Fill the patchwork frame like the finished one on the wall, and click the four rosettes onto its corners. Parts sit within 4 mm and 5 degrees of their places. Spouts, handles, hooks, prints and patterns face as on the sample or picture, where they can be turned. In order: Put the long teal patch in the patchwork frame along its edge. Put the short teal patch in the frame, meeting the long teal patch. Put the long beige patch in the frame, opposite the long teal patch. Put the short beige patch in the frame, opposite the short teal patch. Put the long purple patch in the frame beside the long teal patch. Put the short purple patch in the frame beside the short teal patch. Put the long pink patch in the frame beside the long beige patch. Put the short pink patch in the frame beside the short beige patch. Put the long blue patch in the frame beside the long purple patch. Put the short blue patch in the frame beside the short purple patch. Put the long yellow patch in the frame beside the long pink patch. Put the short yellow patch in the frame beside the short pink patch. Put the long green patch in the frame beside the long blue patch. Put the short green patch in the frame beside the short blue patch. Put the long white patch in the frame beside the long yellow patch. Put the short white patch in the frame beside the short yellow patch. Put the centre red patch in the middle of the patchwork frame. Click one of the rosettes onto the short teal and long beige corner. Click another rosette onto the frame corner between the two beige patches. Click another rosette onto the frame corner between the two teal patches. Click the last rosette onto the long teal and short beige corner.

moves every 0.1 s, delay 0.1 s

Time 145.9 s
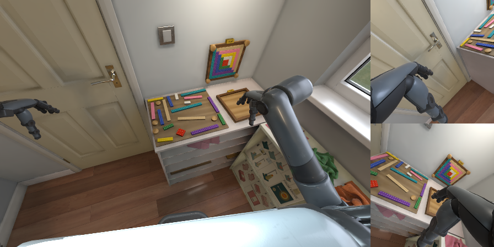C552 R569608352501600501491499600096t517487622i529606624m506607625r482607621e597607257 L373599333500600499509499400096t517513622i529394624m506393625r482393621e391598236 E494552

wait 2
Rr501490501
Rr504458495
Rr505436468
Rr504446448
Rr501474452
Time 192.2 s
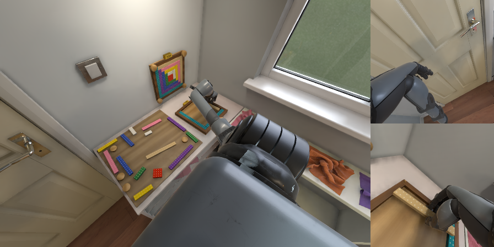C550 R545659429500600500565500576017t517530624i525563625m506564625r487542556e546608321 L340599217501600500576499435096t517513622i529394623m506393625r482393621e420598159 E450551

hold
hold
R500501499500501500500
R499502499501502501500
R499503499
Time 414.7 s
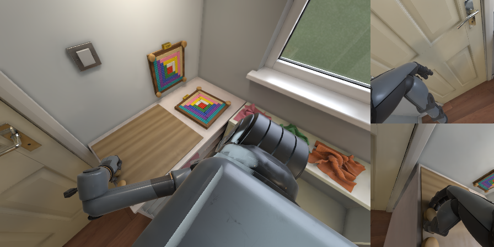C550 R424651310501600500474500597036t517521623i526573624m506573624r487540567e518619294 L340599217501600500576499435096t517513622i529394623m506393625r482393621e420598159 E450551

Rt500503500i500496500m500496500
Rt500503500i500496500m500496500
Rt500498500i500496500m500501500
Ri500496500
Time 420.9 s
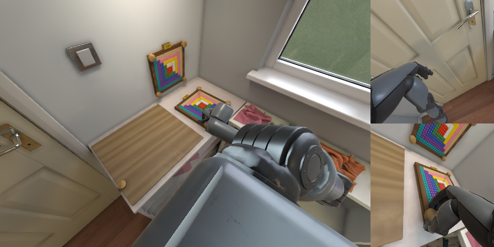C550 R533647374502600501487499599037t517519623i526572624m506574625r487542557e592594278 L340599217501600500576499435096t517513622i529394623m506393625r482393621e420598159 E450551

R500499500r500498508
R500496500
R500493500r500500504
R500491500
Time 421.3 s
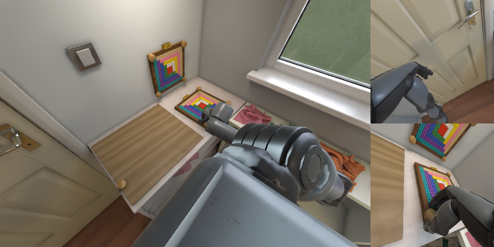C550 R533646374502600501487499599038t517519623i526573624m506574625r487540564e592594278 L340599217501600500576499435096t517513622i529394623m506393625r482393621e420598159 E450551

R500491500
hold
hold
R500500500
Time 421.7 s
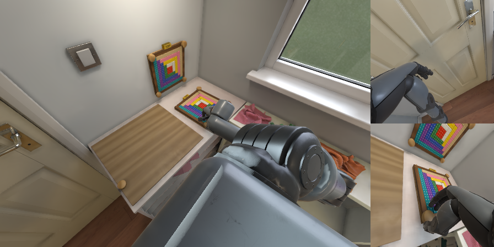C550 R533643374502600501487499599038t517519623i526574624m506574625r487540566e592593279 L340599217501600500576499435096t517513622i529394623m506393625r482393621e420598159 E450551

Rt500505500i500495500m500495500
Rt500511500i499490500m500489500
Rt500512500i499489500m500488500
Rt500511500i499490500m500489500
Rt500502499i500499499m500499499
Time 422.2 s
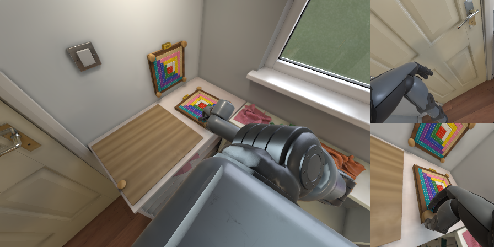C550 R533643374502600501487499599018t517529624i525564625m506564625r487540566e592593279 L340599217501600500576499435096t517513622i529394623m506393625r482393621e420598159 E450551

Rt501508498i500496499m500496498r500500498
Rt500502500i500498500m500498500r500500501
Rt500503500i500498500m500497500r500500501
Rt500508498i500496499m500495499r500500498
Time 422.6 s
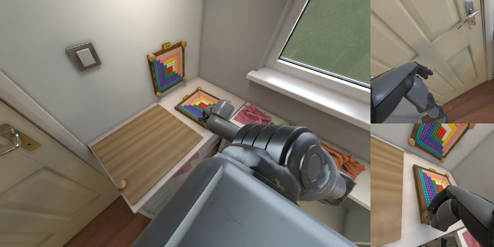C550 R533643374502600501487499599009t518535622i525560624m506560623r487540565e592593279 L340599217501600500576499435096t517513622i529394623m506393625r482393621e420598159 E450551

Rt499498500i500501500m500501500r500500501
Rt500504499i500498500m500498500r500500499
Rt500496502i500502501m500502501r500500502
Rt500501500m500499500r500500501
R501502501t501506498i500497499m500496499r500500498
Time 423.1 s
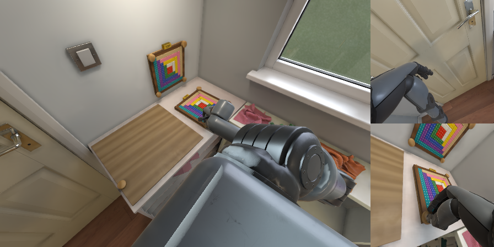C550 R533643374502600501487499599006t517536623i525559624m506558624r487540567e592593279 L340599217501600500576499435096t517513622i529394623m506393625r482393621e420598159 E450551

R502505501t500498501i500500501m500501501r500500501
R501507500r500500501
R501510500t499494502i500501501m500503501r500500501
R501512500t499493502m500503501
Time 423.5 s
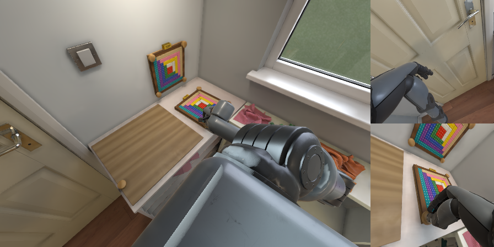C550 R533644375501600502486498599003t517539622i525559625m506557624r487540567e592594279 L340599217501600500576499435096t517513622i529394623m506393625r482393621e420598160 E450551

R501514499t499492502m500503501
hold
R502511500t500490503
R502506500m500503502
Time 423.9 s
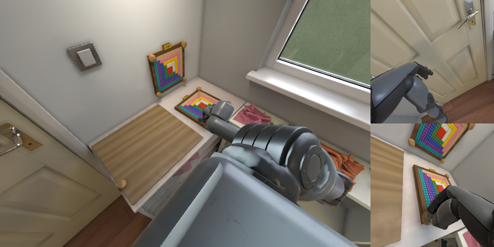C550 R533644375501600502486498599003t517539622i525559625m506558624r487540567e592594280 L340599217501600500576499435096t517513622i529394623m506393625r482393621e420598160 E450551

R502501499t500489503
R502495499t499488503
R502490499m500503501
R500489499t500502500m500500499
